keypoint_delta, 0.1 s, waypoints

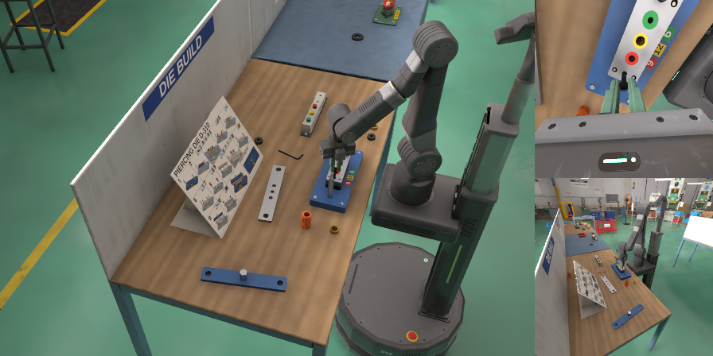R 215 1372 1372, 0 100 0, 98 0 18, 12. Base. Camera 1493, -1 72 70, 100 2 0

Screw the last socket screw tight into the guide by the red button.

R500520500512500502488500498 B500500500
